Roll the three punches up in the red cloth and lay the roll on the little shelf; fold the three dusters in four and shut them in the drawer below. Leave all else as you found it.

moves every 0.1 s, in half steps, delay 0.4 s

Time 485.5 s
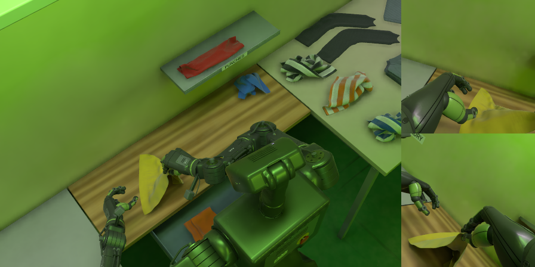C557 R452858453463590523424457548000t515536626i524549625m507551627r490543556l478542551e536857481 L417877436549550572583500444040t515481624i524426625m506425625r490460566l479461559e419838314

R523458541494500490500 L539500520506494497500
R524460539493500492500 L539500520506494497500
R524460539495500493500 L539498520506492497500
R524460539496500491500 L538498519506494497500
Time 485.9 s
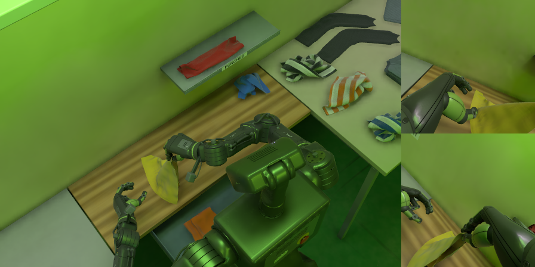C557 R456850461469593520421463549000t515536626i524549625m507551627r490543556l478542551e538851486 L425877440546544577586500449040t515481624i524426625m506425625r490460566l479461559e425853315

R526458540496500491500 L539498520505494498500
R527460538495500493500 L539500520504494497500
R525460537495500493500e519462520 L540498518504496497500e528540523
R526460535495500493500e526446526 L540498518503496499500
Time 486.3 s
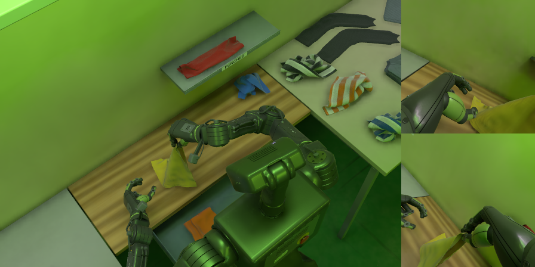C557 R461841469475596516419471551000t515536626i524549625m507551627r490543556l478542551e541846490 L433877445543539581588500453040t515481624i524426625m506425625r490460566l479461559e432866318

R526460535495502493500e529444526 L538498519503496499500
R526464531495500493500e529450521 L534498517503496499500
R522470526497500494500e530458517 L531498515503498499500
R519476520497500496500 L524498511503498499500
